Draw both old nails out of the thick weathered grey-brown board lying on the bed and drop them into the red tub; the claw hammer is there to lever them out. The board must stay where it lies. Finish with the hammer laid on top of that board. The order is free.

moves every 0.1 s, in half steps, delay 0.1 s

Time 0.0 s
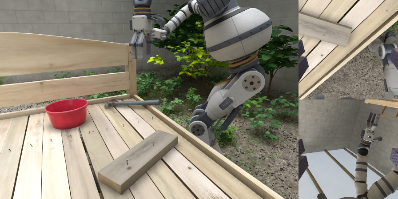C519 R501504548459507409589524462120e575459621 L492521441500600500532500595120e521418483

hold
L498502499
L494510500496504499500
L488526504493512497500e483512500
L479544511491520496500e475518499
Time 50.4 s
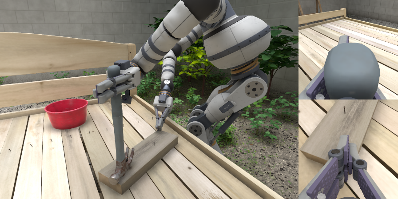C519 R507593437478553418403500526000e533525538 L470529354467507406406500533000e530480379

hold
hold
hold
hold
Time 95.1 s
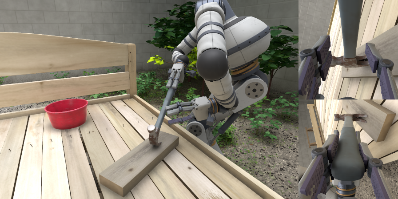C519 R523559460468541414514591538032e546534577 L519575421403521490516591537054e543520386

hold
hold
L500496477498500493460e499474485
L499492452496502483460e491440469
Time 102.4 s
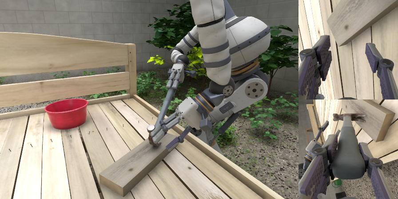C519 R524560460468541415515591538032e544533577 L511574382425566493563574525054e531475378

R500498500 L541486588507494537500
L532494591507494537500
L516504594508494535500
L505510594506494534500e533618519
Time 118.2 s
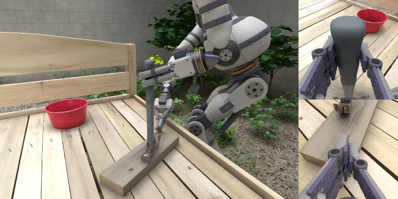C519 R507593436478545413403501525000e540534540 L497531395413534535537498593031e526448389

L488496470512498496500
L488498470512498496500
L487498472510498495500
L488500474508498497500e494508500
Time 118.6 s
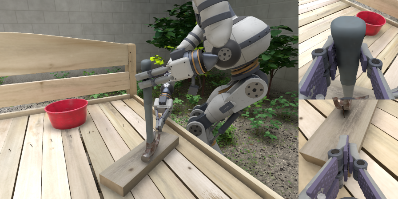C519 R507593436478545413403501525000e540534540 L495530389414534539537488592031e526449388

L490502477505498498500
L490502477503496499500
L489504472504496500500
L490504475505496498500
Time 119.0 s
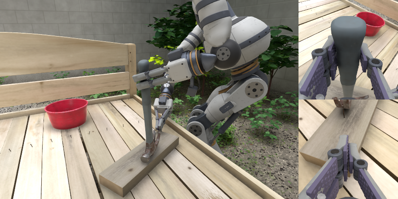C519 R507593435478544413403501525000e541534539 L493530386415534541538485591031e526450388

L492504476
L492504476503496497500
hold
hold
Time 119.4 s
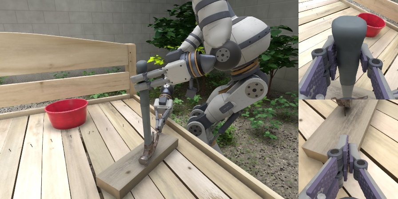C519 R507593435477543413403501525000e542535540 L493530384415533541538484591032e526451387

hold
L495504490503496497500
hold
R501522509 L498502495498496499500
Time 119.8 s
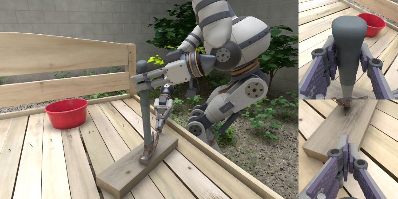C519 R507593435478544413403501525000e541535540 L493530384415533541538484591032e526451388

R502520507 L500502500491496501500
L503500508491498501500
L506500513493498502500
R501520513 L504498517
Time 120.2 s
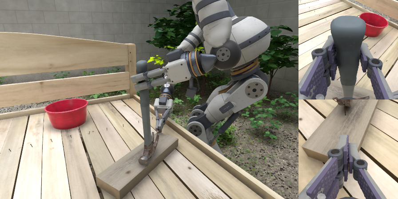C519 R507593435478545413403501525000e540534540 L493530386414534538536489593031e526449388

R500520522 L502498518
R501520530 L501498520
R501520532 L502498522
R499520530 L502496518
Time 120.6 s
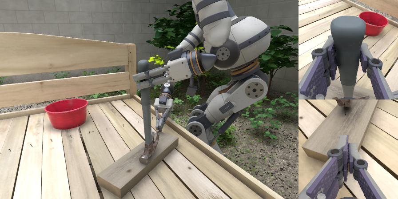C519 R508593437478544413403501525000e540534543 L494530389414535537536490593031e526448389

R499520530 L501496515
R500520523 L498496506504500500500
L497498497504500500500
L497500492504500500500
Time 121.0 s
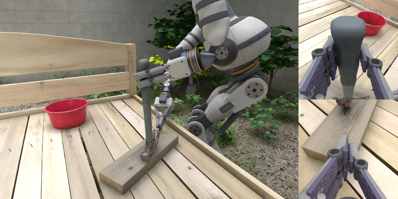C519 R508593440478544413403501525000e539534546 L494530391414535538536489593031e526447389

L497502492504500500500
hold
L499500497502498501500
hold
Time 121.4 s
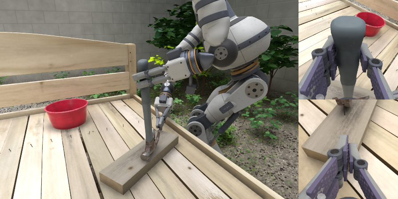C519 R508593440478544413403501525000e539534546 L493530390415534539537487592031e526448389

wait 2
R499524513
R499528513
R499532513
R500536511
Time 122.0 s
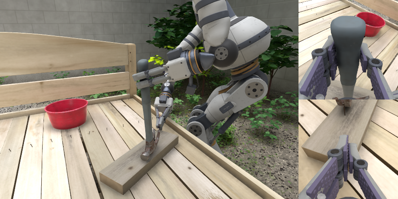C519 R508593440478544413403501525000e540535546 L494530390414534539536487592031e526448389

hold
R498502499500500500500
hold
hold
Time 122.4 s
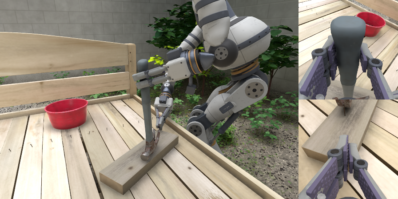C519 R508593440478542412403501525000e541536546 L493530390414535539536487592031e526448389

R501502498
hold
hold
R500506500
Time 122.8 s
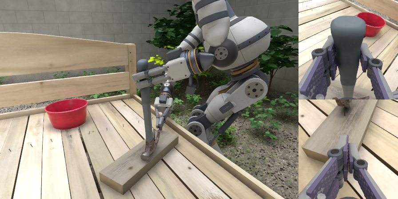C519 R508593440478543413403501525000e541535546 L493530390414534539536487592031e526448389

R500510500
R500514500
R500518500
R498522499
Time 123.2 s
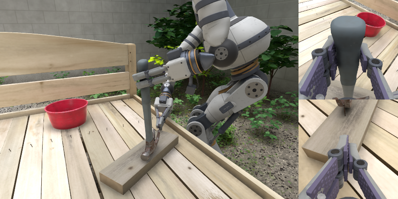C519 R508593440478542412403501525000e542536546 L493530390414534538536487592031e526448389

R497524501
hold
hold
R498502499500500500500
